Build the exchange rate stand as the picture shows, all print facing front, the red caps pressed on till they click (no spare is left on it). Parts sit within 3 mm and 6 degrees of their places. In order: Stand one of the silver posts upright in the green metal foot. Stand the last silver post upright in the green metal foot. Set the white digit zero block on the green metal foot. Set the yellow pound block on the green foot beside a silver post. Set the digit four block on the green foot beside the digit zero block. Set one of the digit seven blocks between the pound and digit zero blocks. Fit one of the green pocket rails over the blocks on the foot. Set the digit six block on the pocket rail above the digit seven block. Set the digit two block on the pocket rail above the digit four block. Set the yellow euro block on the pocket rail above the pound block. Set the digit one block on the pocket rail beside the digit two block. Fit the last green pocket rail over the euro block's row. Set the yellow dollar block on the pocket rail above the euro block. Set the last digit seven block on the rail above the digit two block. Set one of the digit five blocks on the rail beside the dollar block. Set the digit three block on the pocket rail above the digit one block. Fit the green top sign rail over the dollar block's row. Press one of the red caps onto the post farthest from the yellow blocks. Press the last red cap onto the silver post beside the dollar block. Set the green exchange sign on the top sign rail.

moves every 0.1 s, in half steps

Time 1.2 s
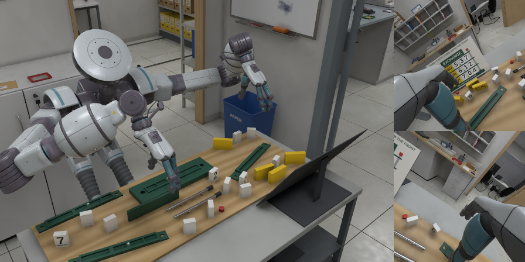C531 R475684492500600500560500420119t521486652i530630654m506630655e356674487 L563675608500600500439500579119t521514652i530370654m506370654e547689720

hold
R500496500e506504500 L500496500
R499484501e514514500 L499486501e503498491
R499472501e518514501 L499472501e504490487
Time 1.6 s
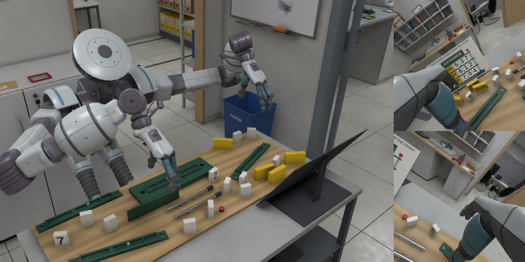C531 R475683492500600500560500420119t521486652i530630654m506630655e357675487 L563674608500600500439500579119t521514652i530370654m506370654e547689719

R500460500e521502504 L499460501e504480487
R500452500e523492505 L499450501e505474480
R499440501499500499500e524484507 L499442501e508472474
R501444501e521480507 L500446500e507472476
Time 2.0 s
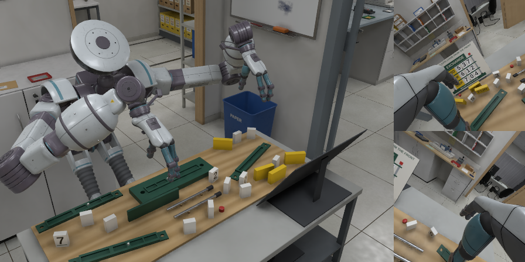C531 R475671493501600500560500420119t521486652i530630654m506630655e361674488 L563662608499600500439500579119t521514652i530370654m506370654e548684716

R500454500e516478507 L501452499499500499500e504470484
R500460500e513478507 L500460497e503472489
R500462500e511476505 L500462500e501472490
R500466500e509478505 L499466501e501472490
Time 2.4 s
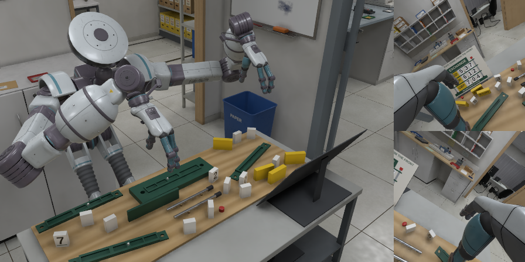C531 R475663493501600500560500420119t521486652i530630654m506630655e364670489 L563654608500600499439501579119t521514652i530370654m506370654e549678713

R500464500e509476505 L500464500e501470490
R500466500e509476505 L500466500e500470494
R500468500e509478505 L500468500e500472494
R500466500e509478505 L500468500e500472492
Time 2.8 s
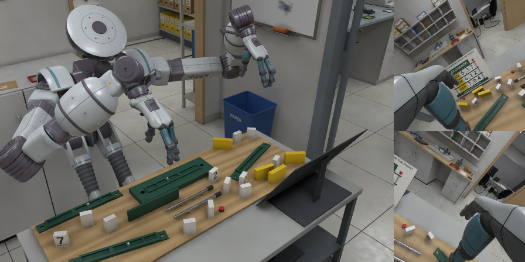C531 R475656493501600500560500420119t521486652i530630654m506630655e366665490 L563647608500600499439501579119t521514652i530370654m506370654e549672712

R500464500e509476505 L500464500e500470492
R500464500e510476507 L500462500e500470492
R500462500e510476507 L500460500e500466492
R500462500e509474508 L500462500e500466494
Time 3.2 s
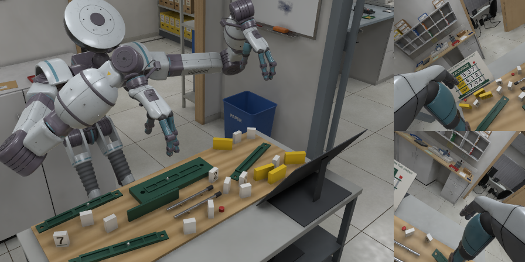C531 R475648493501600500560499420119t521486652i530630654m506630655e367661492 L563639608500600499439501579119t521514652i530370654m506370654e549666710

R500466500e509476508 L500464500e498466496
R500464500e510478510 L500464500e498468493
R501464499e513480512 L501466499e497466494
R501476499e510484513 L501474499501500501500e494466503
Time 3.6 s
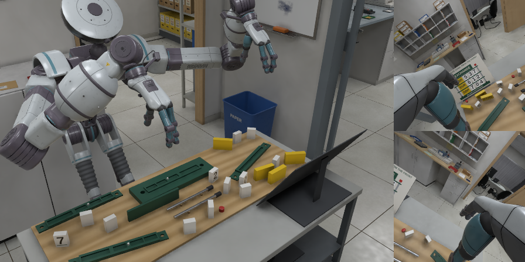C531 R475641493501600500560500420119t521486652i530630654m506630655e369656494 L563632608500600499439500579119t521514652i530370654m506370654e548660709

R501492499501500501500e512500511 L501488499e496480502
R501504499e513512507 L501500499
Re509512503
hold
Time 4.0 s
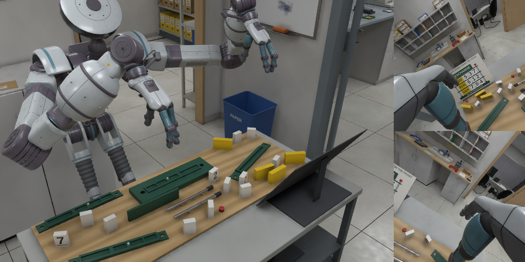C531 R476642492500600501560501420119t521486652i530630654m506630655e371658495 L563632608499600500439499579119t521514652i530370654m506370654e548658709

L500496500
hold
hold
B496504500
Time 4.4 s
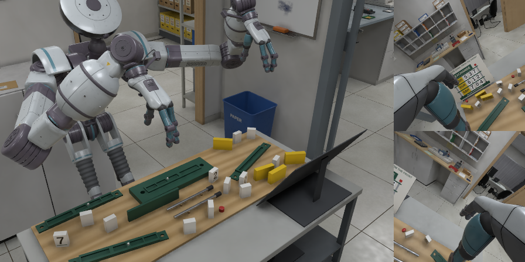C531 R475641492500600501560500420119t521486652i530630654m506630655e371657495 L563632608499600500439500579119t521514652i530370654m506370654e548657709

B489511499
B481520498
B474527497
B470532497
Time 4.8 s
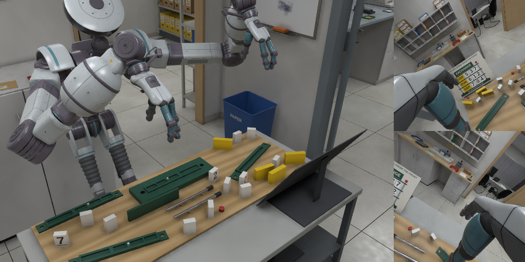C531 R476642500500600501560501420119t521486652i530630654m506630655e372657504 L565632615499600500439499580119t521514652i530370654m506370654e550657717

B469532497
B472529497
B478523497
B486515498
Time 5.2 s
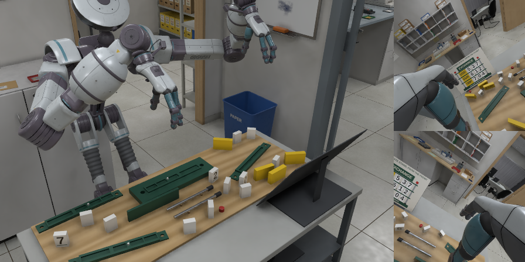C531 R478641519500600500559500419119t521486652i530630654m506630655e373657521 L567632633499600499440500580119t521514652i530370654m506370654e552657733

hold
hold
hold
hold
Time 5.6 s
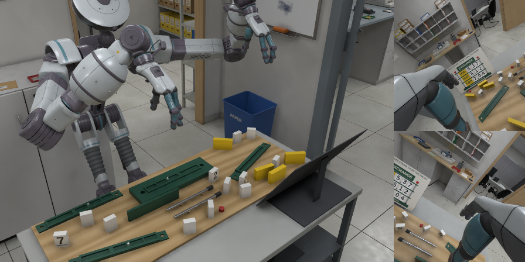C531 R477642518500600501559501419119t521486652i530630654m506630655e373657523 L567632632499600500440500580119t521514652i530370654m506370654e553657734

hold
hold
hold
hold
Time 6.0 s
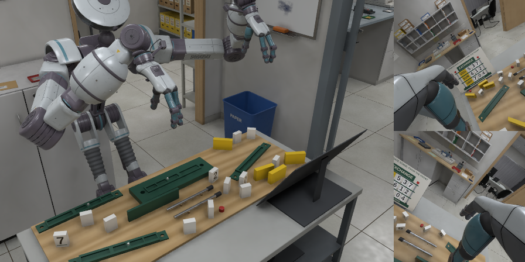C531 R478641519500600501559500419119t521486652i530630654m506630655e373657523 L567632633499600500440500580119t521514652i530370654m506370654e553657734

hold
E499497
E492482
E482460
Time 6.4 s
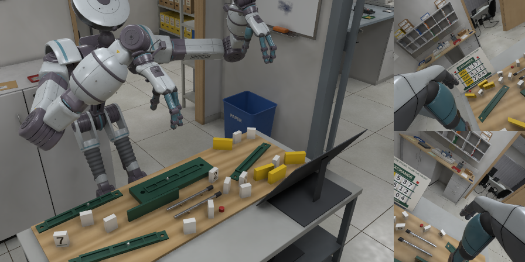C531 R477641518500600501559501419119t521486652i530630654m506630655e373657523 L567632633499600500440500580119t521514652i530370654m506370654e553657734

E474444
E476448
hold
hold
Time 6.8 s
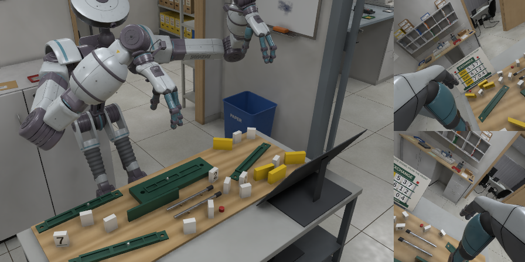C531 R477641519500600501559500419119t521486652i530630654m506630655e373657523 L567632633499600500440500580119t521514652i530370654m506370654e553657734

hold
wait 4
Lm500501500
Li497500500m500518500
Li495500500m501556481
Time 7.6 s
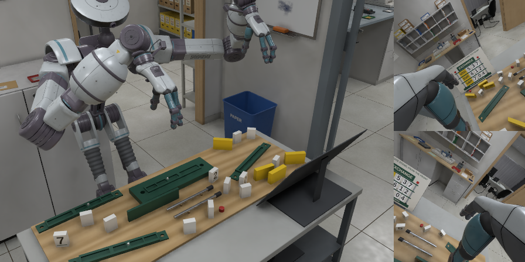C531 R477641519500600501559500419119t521486652i530630654m506630655e373657523 L567632633499600500440500580119t521514652i530370654m506371654e553657734

Li493500499m502566457
Lm502550443
Lm502521459
Li499500500
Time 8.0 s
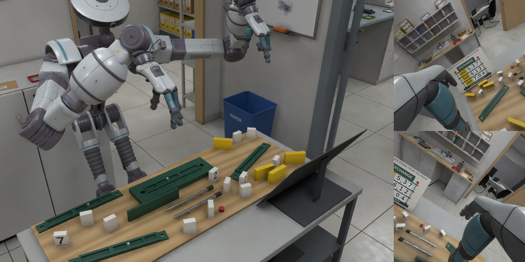C531 R477641519500600501559500419119t521486652i530630654m506630655e373657523 L567632633499600500440500580087t521514652i523371653m508443604e553657734

Li499500500m500501494
hold
R496504495498494499500t500503501i500497501m500497500e484498498 L497506490500506497500t500497501i499511502m500500499e499498504
R491510486498482496500t500506501i500493501m500493500e455494494 L492516474499518494500t500493501i500514502e499494512
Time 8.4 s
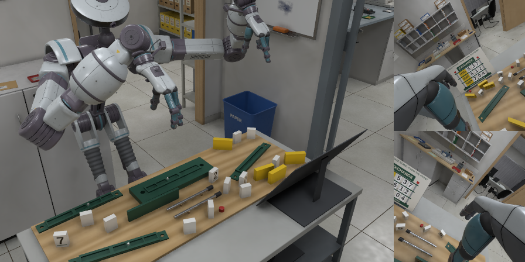C531 R477641518500600500560500420119t521487652i530629654m506630654e372657523 L567632632500600500441500581084t522513652i521373653m508445593e553657734

R483522470498466493500t500510501i500490501m500490500e427506491 L485532454499534492500t500490501i500515501e498500506
R472532454499448492500t500511501i500490500m500489500e414532495 L480546433498550489500t500490500i500511500e501518488
R466542442497436490500t500510500i500491500m500489500e410550500 L481558421499560492500t500490500i500510500
R462546434498432489500t500510500i500490500m500489500e416556505 L485564416498566496500t500490500i500510496
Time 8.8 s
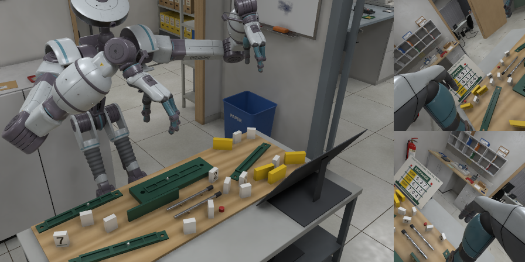C531 R473647511505600499583496444096t522500654i530616655m506616654e357661522 L564640620506600498469504595062t522501653i521391655m508445593e553660732

R459550432500430490500t500510500i500490500m500489500 L488568419497570498500t500489500i501511490
R456548432502428491500t500511500i500490500m500489500 L490564423498570499500t500490499i502510485
R453550433503428492500t500510500i500490500m500489500 L491562428500568500500t500490493i503509485
R451552431504428495500t500509500i500489500m500489500 L490562430500568500500t501489486i502508491
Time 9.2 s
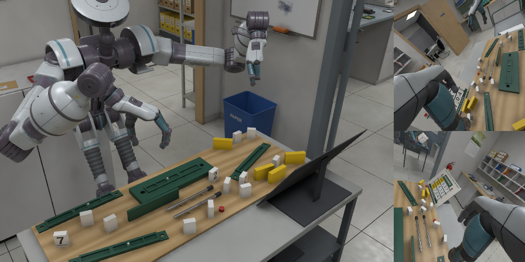C531 R464657498510599502599491490069t522513654i530603655m506602655e346671523 L561653605506600495517504598041t522487651i524406639m508445593e554670719

R451554429502428497500t500509500i500489500m500489500 L489562432500570500500t502489482i501509496
R453554430502428497500t500509500i500489500m500490500 L489560432502570501500t501491486i501510499
R453558432503428500500t500509500i500494500m500495500 L490558433503568502500t501492493i501505500
R452558434502426501500t500509500i500494500m500495500 L489558434504568501500t500491498i500505500
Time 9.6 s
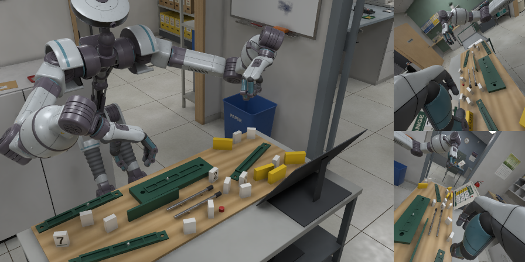C531 R454668484510599509591488539046t522523654i530590655m506590655e351673523 L559666591502600493562505579022t524474633i526417635m508445593e553676699

R454560438500426503500t500502499i500495499m500498499e562456494 L486556435503570500500t500492500i500503500e493492402
R454562441498426503500t501512497i500488497m500493498e557432490 L485556436504570498500t500496500e498464416
R457554450498436503500t500501500i500499500m500498500e550426493 L488546446504560498500t500498500e500450433
R466538465498454503500t500504500i500498500e541440496 L490534463504542498500t500498500e500460450
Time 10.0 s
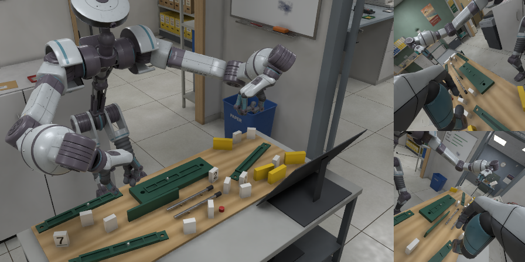C531 R446679474505599512565487575031t522532652i530581653m506585653e362662522 L556676580499600495589503546014t524467633i526420635m508445593e553672682

R477528478498466503500t501513497i500494498m500496499e531448498 L494522475501530498500t500497500e499470464
R483526482498472503500t500499500i500503500m500501500e524446498 L494520481501526498500t500499499i500503499e497476468
R485526484496472502500t499495501i500506501e523436500 L496518479501526498500t501495498i501507498m500500497e497476468
R483528482496472502500m500503501e526434502 L495520476503524500500t500501500i500501500m500501500e495474466
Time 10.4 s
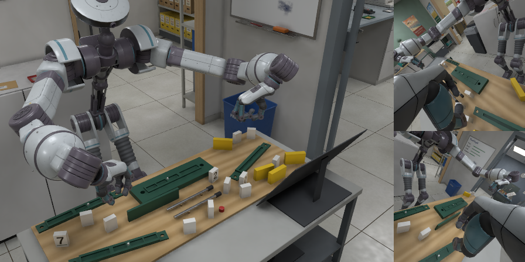C531 R440686469501599512543488589030t522534652i530584654m506585654e367651522 L555682574499600496597502522009t524464632i526423634m508445592e552666675

R483528482496474502500e529442504 L495520476501524498500t500499501i499498501m500500501e495476466
R484530485497476500500e531452506 L494520478501524498500t500501501i499496501e494478465
R484532488497476500500e535458506 L496518479501524498500e494478465
R484528488496476502500e540460510 L494516478501524498500i500499500e492474464
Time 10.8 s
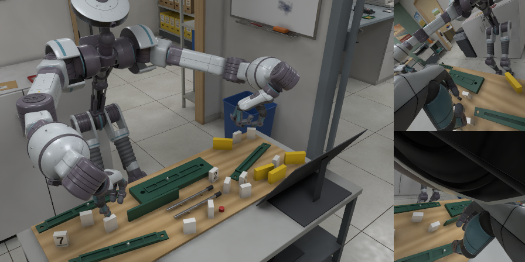C531 R437692465500599511526490596036t521530653i530586654m506586654e373641523 L554686569498600498600502505010t524463633i526421635m508446593e551662667

R482530487496476502500e544466511 L496518479501524498500e491476466
R482546494493466500500e525478506 L492526471501534498500e485468449
R479576502488454499500e493492500 L487540458502550497500e473454425
R480586510487456498500e466498492 L486540452502552497500e467456418
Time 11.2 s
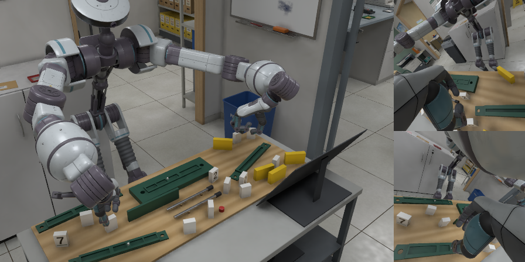C531 R434699464499600507507494600036t521530653i530586654m506586654e378637524 L553690565498600498599501486010t524464633i526420635m508446593e547655657

R485572514490468497500e459496492 L489530462502540497500e471464436
R494538515492484497500 L493516480502524497500e482476464
R500512513
hold
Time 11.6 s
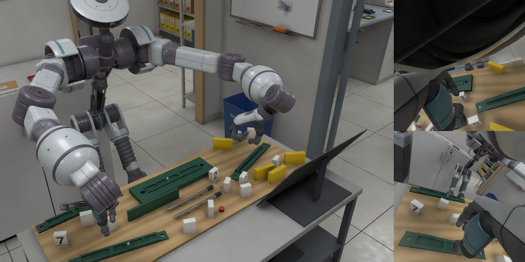C531 R431712466500600500488500599036t521530653i530586654m506586654e371636523 L550696558499600500592501461011t524464633i526420635m508446593e543650647

hold
hold
hold
L500500497
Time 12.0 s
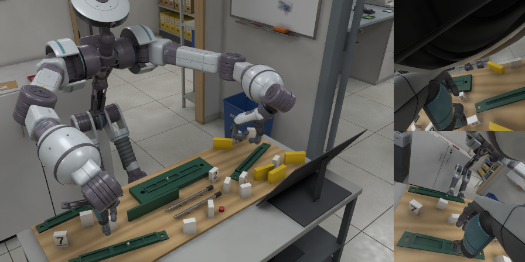C531 R432711466500600500488500599036t521530653i530586654m506586654e372636523 L551696558500600500592500461011t524464633i526420635m508446593e543650648

hold
hold
R500500500
hold
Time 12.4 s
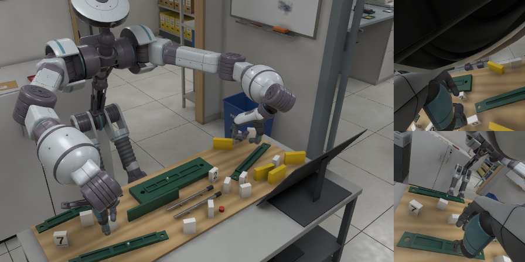C531 R432711466500600500488500599036t521530653i530586654m506586654e372636523 L551696558500600500592500461011t524464633i526420635m508446593e543650648

hold
R501502498
hold
hold
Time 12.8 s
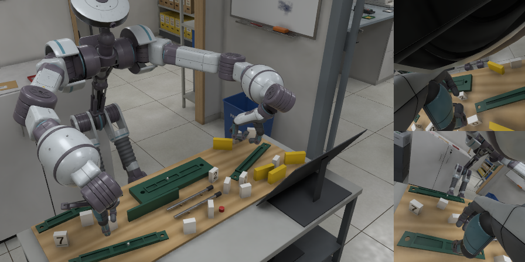C531 R432712466500600500488500599036t521530653i530586654m506586654e372636523 L551696558500600500592500461011t524464633i526420635m508446593e543650648

hold
R515498504500512500500 L512502521498490499500e518488533
R530496510497526500500 L526504545498478499500e533484562
R554494518496542502500 L548508576500466500500e543492602
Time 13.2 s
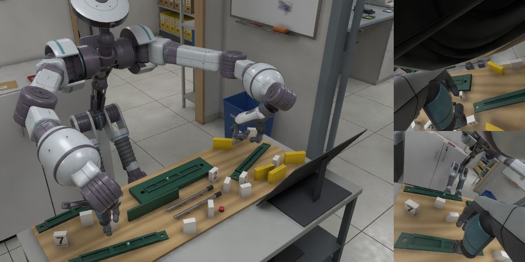C531 R434712466499600499496501600036t521530653i530586654m506586654e372636523 L553696562501600500595499468011t524464633i526420635m508446593e546648654

R571490525494554501500e485500496 L560512597499456502500
R587490527494564501500e481506496 L569514609499450502500
R592488527494568501500e476512495 L572514611499448502500
R600488530497570500500e484502498 L567516610499448502500
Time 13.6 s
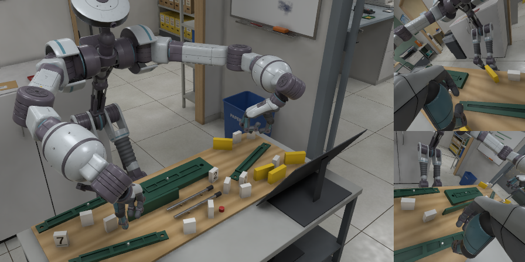C531 R451710472496600496537505593036t521530653i530586654m506586654e370637522 L566699582501600500600499500011t524464633i526420635m508446593e555650680

R604490531497570500500e493492500 L569516611499448502500
R612488534497570500500e506478502 L567518610499448502500
R616488535497570500500e509474504 L569518611498448503500e500516634
R618490536498570499500e515472506 L569520611499448502500
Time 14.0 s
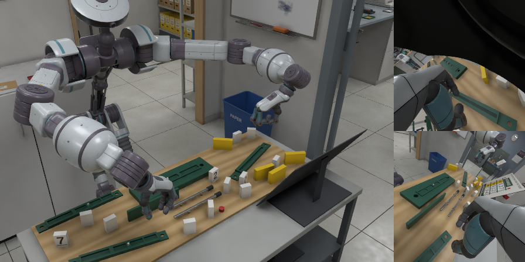C531 R472708478491600497576509564036t521530653i530586654m506586654e372633523 L579702604501600500593499536011t524464633i526420635m508446593e557652708

R616494535498570496500e520468507 L570520610499450502500
R616494535498568496500e529464512 L567520607500450500500
R615494533498568496500e535470514 L567520607500448500500
R614500535498570496500 L566524609500448500500
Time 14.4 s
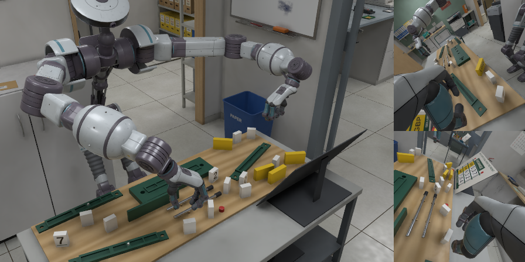C531 R496707485490600501597509521036t521530653i530586654m506586654e379627525 L593706626500600501575499567011t524464633i526420635m508446593e554652731

R612502534496570495500 L565522606497450500500
R606506535496570495500e575434536 L562524601497454500500
R600506533495568494500e595420553 L557520590498458499500
R591510528495568494500e608410573 L545514571500466500500
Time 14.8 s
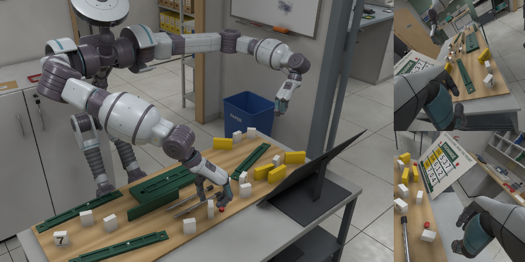C531 R517707491494600504596507473036t521530653i530586654m506586654e395616533 L606710647500600500549500587011t524464633i526420635m508446593e548651749

R581516528494566495500 L530512550500476500500
R572512521494562495500e619436591 L518504526
R563512519492556497500e597470575 L507504510501496498500
R552514514492550497500e573498552
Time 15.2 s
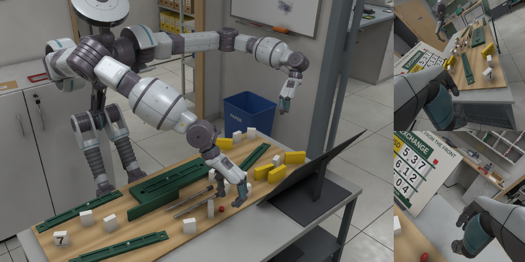C531 R531710496498600504579504439036t521530653i530586654m506586654e416605548 L610712654499600500539500592011t524464633i526420635m508446593e546651754

R544508511492540497500e557506540
R530508507493528500500e543508532
R515502506494514501500
R503502502 L500500500
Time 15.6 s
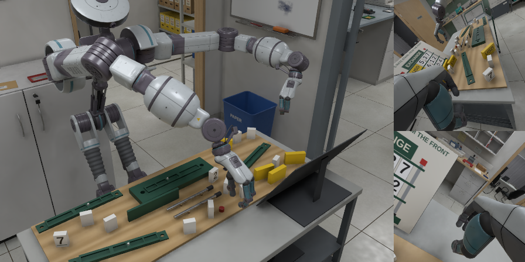C531 R539711498500600501561501421036t521530653i530586654m506586654e425607554 L610712653500600500539500592011t524464633i526420635m508446593e546651754

hold
R498500499500500500500
hold
hold
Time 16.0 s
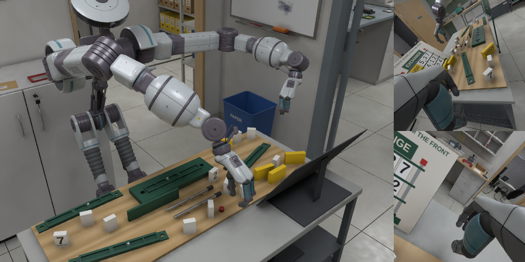C531 R539711498500600500560500420036t521530653i530586654m506586654e425606554 L610712653500600500539500592011t524464633i526420635m508446593e546651754

hold
hold
hold
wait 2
R488500506500486500500t500503500i500498500m500498500e472500477
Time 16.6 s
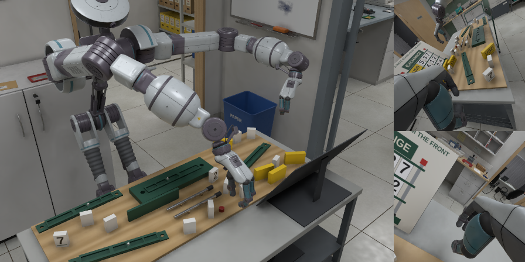C531 R539711498500600500560500420036t521530653i530586654m506586654e425606554 L610712653500600500539500592011t524464633i526420635m508446593e546651754

R473500512500470500500t500504500i500496500m500496500e438506449
R455502516501452498500e399526417
R444506521501438498500t500504500i500499500m500499500e374556401
R437506521501430498500t501513497i500493498m500497499e357590393
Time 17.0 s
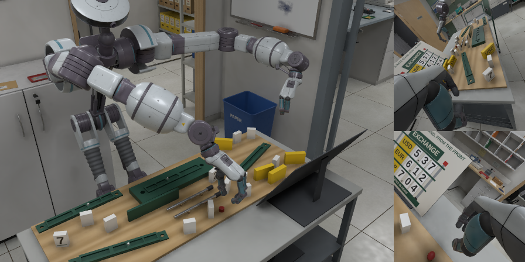C531 R530712502500600499585500447027t521535653i530583654m506583654e408611541 L610712653500600500539500592011t524464633i526420635m508446593e546651754

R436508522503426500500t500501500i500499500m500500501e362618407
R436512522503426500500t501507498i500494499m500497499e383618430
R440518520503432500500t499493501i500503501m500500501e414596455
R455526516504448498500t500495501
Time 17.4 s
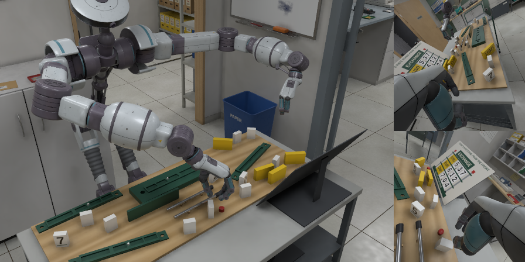C531 R518715506500600499600500492021t522538652i530579654m506581654e385631526 L610712653500600500539500592011t524464633i526420635m508446593e546651754

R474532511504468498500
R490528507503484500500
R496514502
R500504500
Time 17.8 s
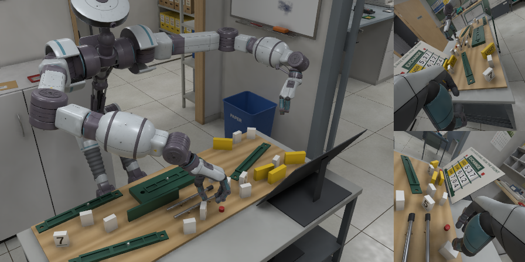C531 R516719507500600500600500503026t522535653i530582654m506582655e381639524 L610712653500600500539500592011t524464633i526420635m508446593e546651754

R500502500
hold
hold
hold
